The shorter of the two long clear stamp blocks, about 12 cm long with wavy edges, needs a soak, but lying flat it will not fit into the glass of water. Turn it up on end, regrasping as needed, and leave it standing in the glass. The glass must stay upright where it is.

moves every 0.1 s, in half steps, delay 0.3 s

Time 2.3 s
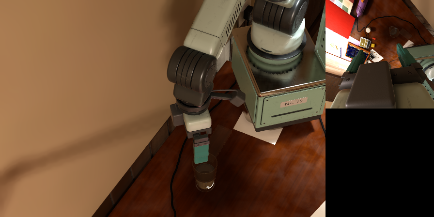C553 R505752413500600500478500598094e543671482

hold
R501504506500496500500
R503512512500488500500
R504520521500480500500
R505528529500474500500
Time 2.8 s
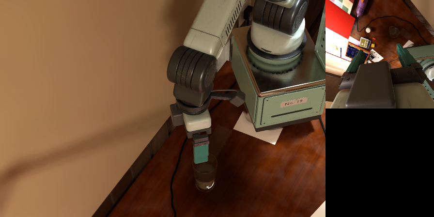C553 R505752413500600500478500598094e543671482

R507536536500468500500
R509544540500464500500
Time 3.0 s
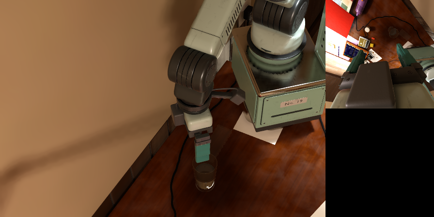C553 R505753415500600500473500596094e543671483

R508548545500464500500
R508552547500464500500
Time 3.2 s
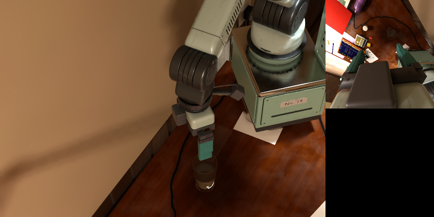C553 R506757418500600500463500593094e543670485

R509556550500464500500
R510562551500462500500
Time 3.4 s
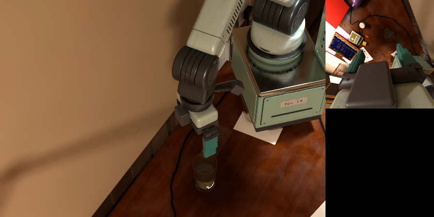C553 R507762423500600500450500587094e543669487

R511570557499462502500
R511576560499464502500
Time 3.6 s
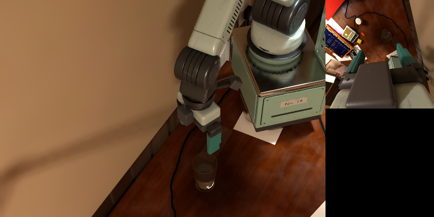C553 R507766426500600500442500581094e543669489

R510582561500468500500
R511584560500472500500
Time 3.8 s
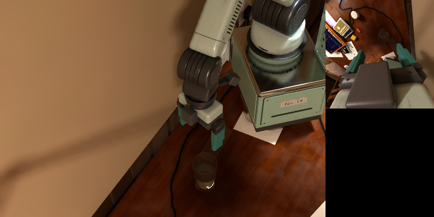C553 R509774433500600500428500570094e543668490

R511588560500476500500
R511592557500478500500
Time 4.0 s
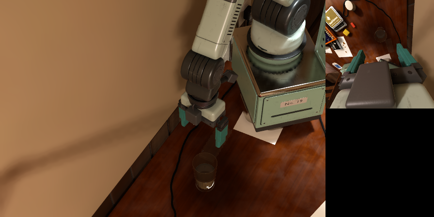C553 R510783440499600499420500560094e542668491

R509592553500484500500
R510594551500490500500
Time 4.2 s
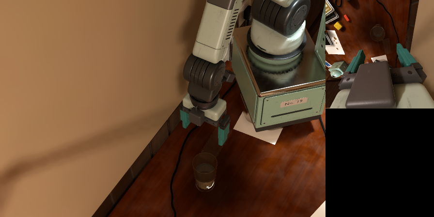C553 R511790445500600499416500554094e539669490

R508596547
R508596542499500502500
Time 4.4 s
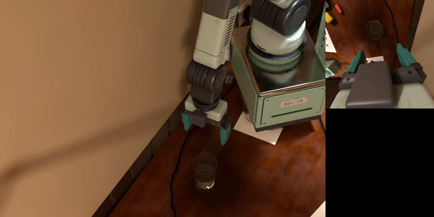C553 R512802452500600499411500545094e535671488

R507592536500506503500
R505582529500510503500
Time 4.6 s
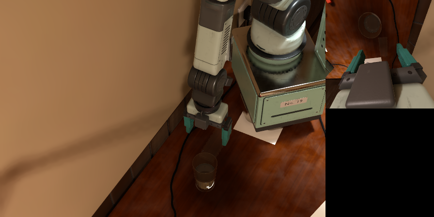C553 R513812457500600499410501543094e530675483

R502566520500510500500
R503548512500510500500
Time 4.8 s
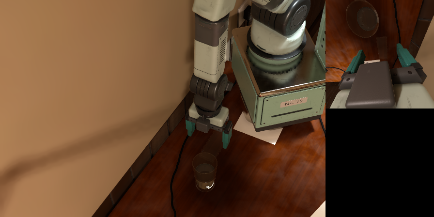C553 R514823462500600498410500543094e524682476

R501526506
R500510503
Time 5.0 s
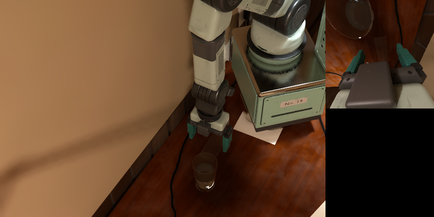C553 R515831465499600499412500547094e520689468

hold
hold
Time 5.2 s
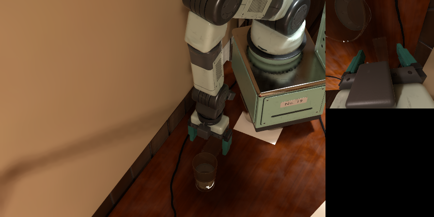C553 R515835465499600499413500549094e517694465

R500518500500502500483
R498536499500502500476
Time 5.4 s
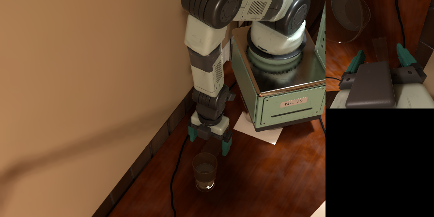C553 R515836466499600499413500550094e516696464

R497544500500500500500
R498542499
R500536500
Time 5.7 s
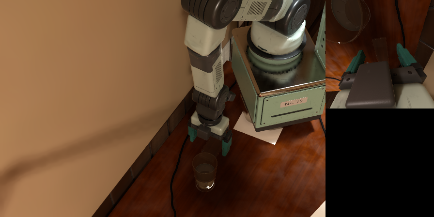C553 R515837466499600499413500550094e516697463

R500528500
R500514500
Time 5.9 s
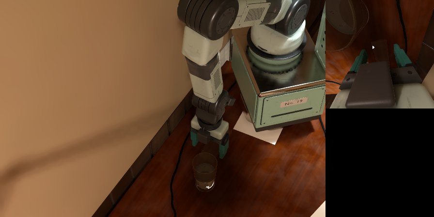C553 R515842466499600499414500550071e513702460

hold
hold
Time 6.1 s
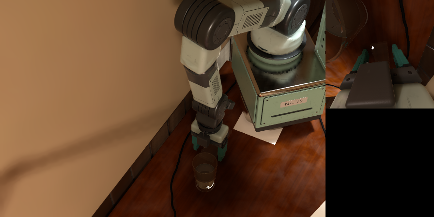C553 R515846466499600499413500550070e512706458

R500500500500500500460
R500500500500500500460
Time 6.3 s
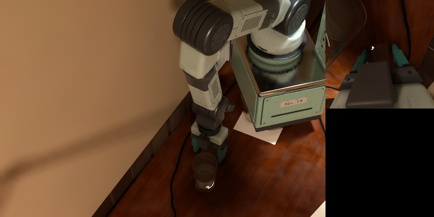C553 R514848466499600499413500550070e511708457

R500500500500500500460
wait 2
R500500500500500500460
R500500500500500500460
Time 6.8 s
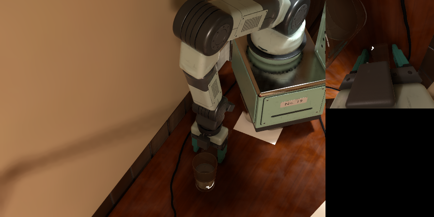C553 R514848466499600499413500550070e511708457

R500500500500500500490
R500500500500500500490
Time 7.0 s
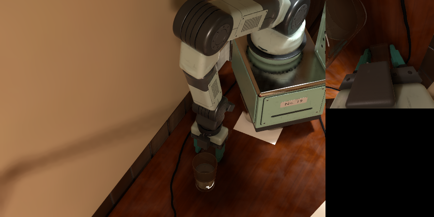C553 R515848466499600499413500550050e511708457

R500500500500500500490
hold
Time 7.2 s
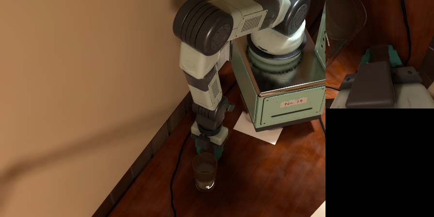C553 R514848466499600499413500550048e511708457

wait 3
R488482506
R474462510499498502500
R457442509496494505500
R446428503493490512500
R445424489488486518500
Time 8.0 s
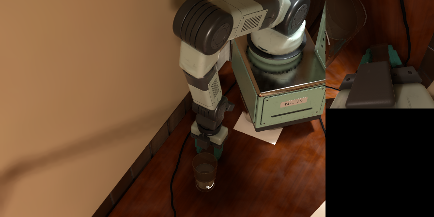C553 R514847466499600499413500550048e511707458

R446426478481482524500
R452432464477484525500
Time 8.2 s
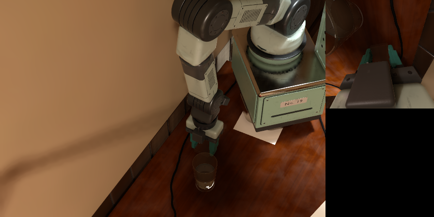C553 R509841467497600497412499548048e511701463

R455434454475486526500
R459436442472490526500
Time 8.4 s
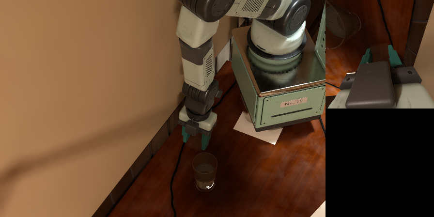C553 R503832466491599493410495544048e514693469

R463438437470494525500
R468438434469498524500
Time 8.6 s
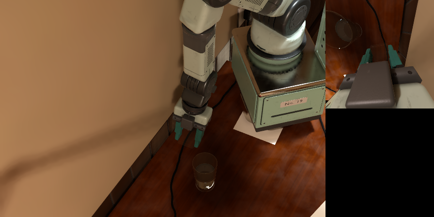C553 R498825463482597484408490539048e518687473

R473442430467502522500
R479446430468506521500
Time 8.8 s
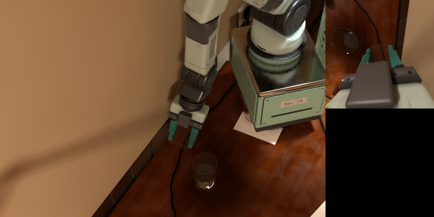C553 R494818457474593473408485536048e521683476

R483448431468510521500
R490452436468514521500
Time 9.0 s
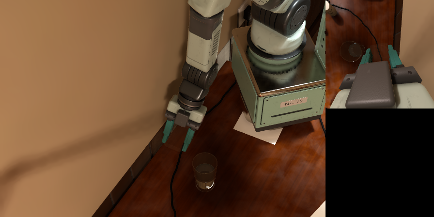C553 R490812450467587463409481537048e524681477

R495456442469516519500
R500462452471520518500
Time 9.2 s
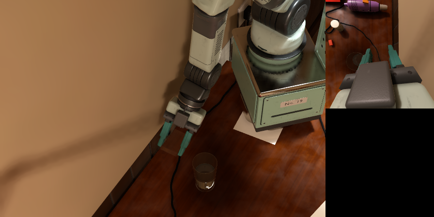C553 R488806443460579454411479541048e527680476

R504466460471522518500
R509470466474524517500
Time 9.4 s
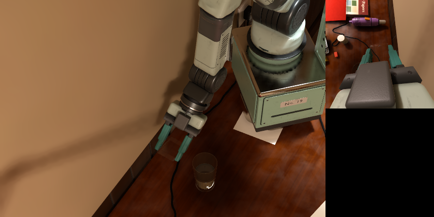C553 R487802437454572449414478546048e529680474

R513474474475524516500
R516480482476526517500
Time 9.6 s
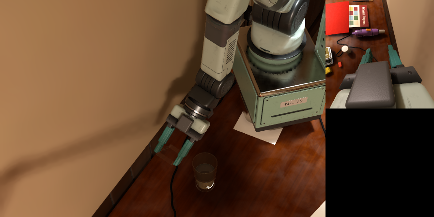C553 R486798431446563444419478554048e532681471

R519482489476528517500
R522486497479530517500
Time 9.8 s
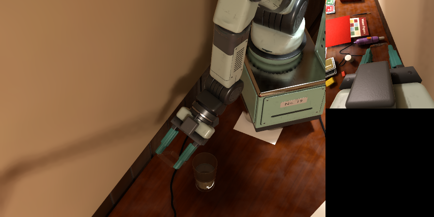C553 R487793427435551444427479565048e535683466

R525488504479530517500
R527492514482530516500
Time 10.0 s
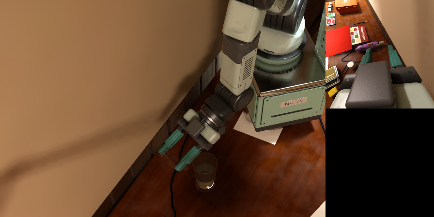C553 R489791424427542446435481573048e538685461

R531494519482532516500
R533498523484532518500
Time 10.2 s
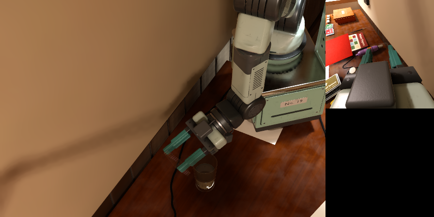C553 R491789424419533451444484581048e542688456

R536500529484534518500
R535502536486534517500
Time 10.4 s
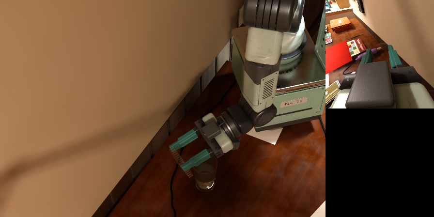C553 R494789425413525458454487588048e546692451

R537504540488532516500
R536506541489530514500
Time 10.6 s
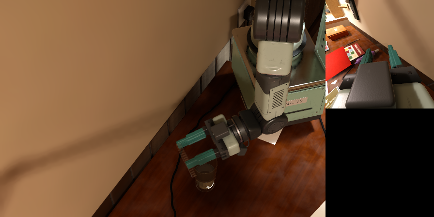C553 R497788428407517468466490593048e550696447

R533508539492528514500
R525508530494520511500
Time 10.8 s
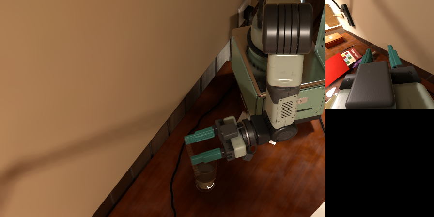C553 R500788430404512476475493597048e553701443

R518506522497514508500
R510502510498508503500
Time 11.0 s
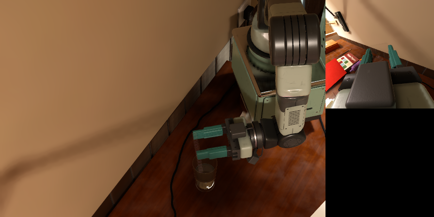C553 R505789436401504490489497599048e556705439

hold
hold
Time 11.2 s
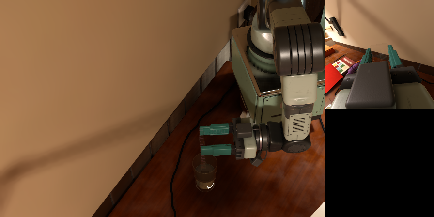C553 R508790439400501496496498600048e559709437

hold
hold
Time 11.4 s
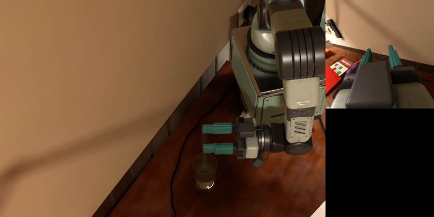C553 R510790441400498501501500600048e559710436

R499520502
R499540502
R500558500
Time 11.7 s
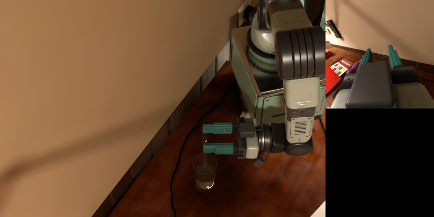C553 R510790441400498501501500600048e559710436

R501566498
R500568500
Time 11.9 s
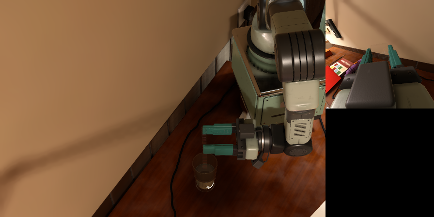C553 R510793441400498501501500600048e559711436

R499560502
R500544500
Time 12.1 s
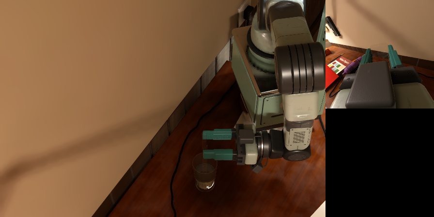C553 R510799441400498501501500600048e559718433

R500534500
R500524500
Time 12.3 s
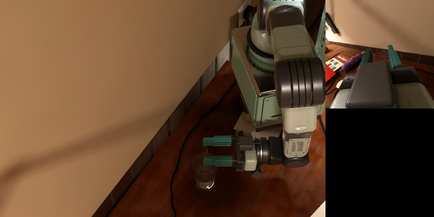C553 R510805441400498501501500600048e560726430

R500516500
R500508500
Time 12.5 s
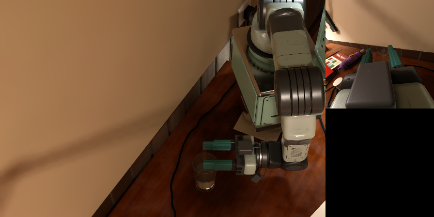C553 R510811441400498501501500600048e560731428

hold
hold
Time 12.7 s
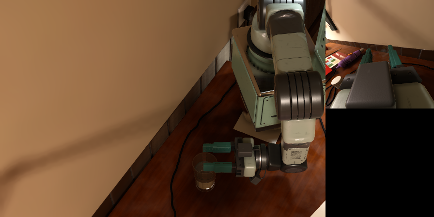C553 R510813441400498501501500600048e560734428

hold
R500500500499500502519
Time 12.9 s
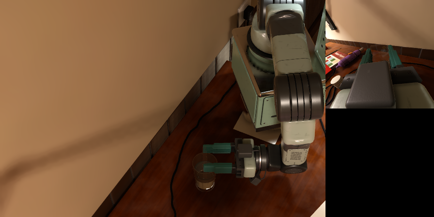C553 R510814441400498501501500600048e560735427

hold
hold
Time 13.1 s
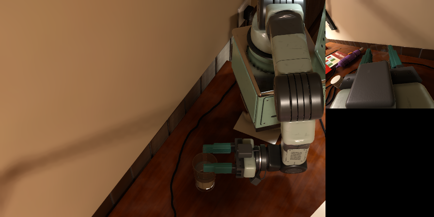C553 R510814441400499501501500600048e560735427

hold
hold
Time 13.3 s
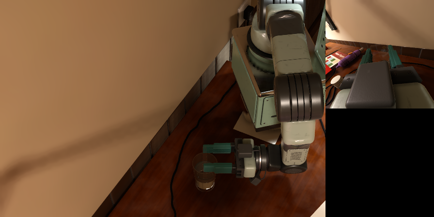C553 R510814441400498501501500600048e560735427

hold
R506490499500500500514
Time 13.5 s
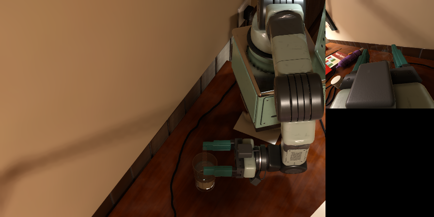C553 R510814441400498501501500600067e560735427

R518476499
R534458499500500500513
